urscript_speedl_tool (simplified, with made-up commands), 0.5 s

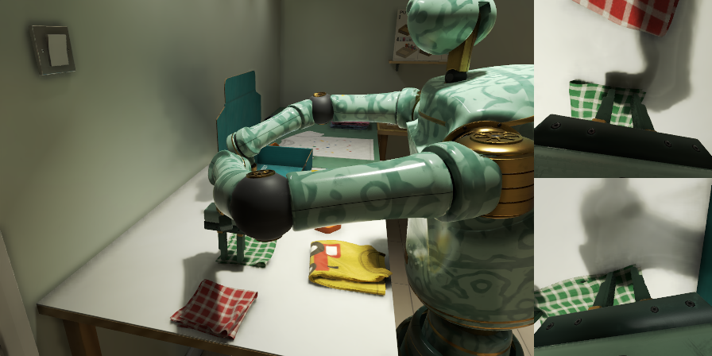R -63 472 912, 0 100 0, 24 1 97, 27. L -82 472 712, -1 100 1, -97 -1 25, 28. Base. Camera 1266, 0 37 93, 100 0 0

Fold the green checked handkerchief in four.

right: speedl(in_tool([0.000, 0.006, 0.003, 0.00, 0.00, 0.00]), a=5)
right: rq_move(191)
left: speedl(in_tool([0.000, 0.005, 0.000, 0.01, 0.00, 0.00]), a=5)
left: rq_move(196)
set_base([0.000, 0.000, 0.000])
